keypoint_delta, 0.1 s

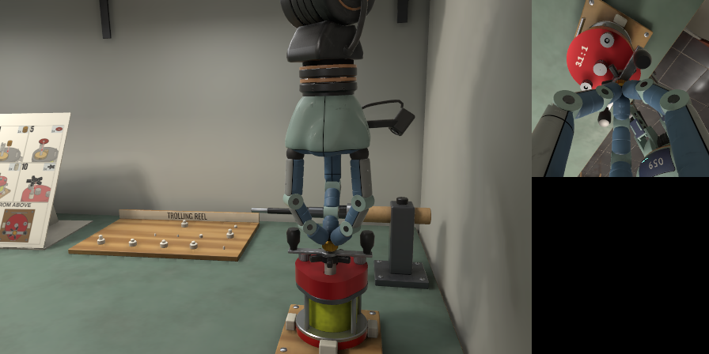R 67 157 471, 1 100 0, -25 1 -97, 3, tips 0 -7 146, 10 5 147, -8 6 146. Base. Camera 309, 0 20 98, 100 3 0

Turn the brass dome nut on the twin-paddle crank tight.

R500504500506501492494501508t500511494i484491490m515490490 B500500500
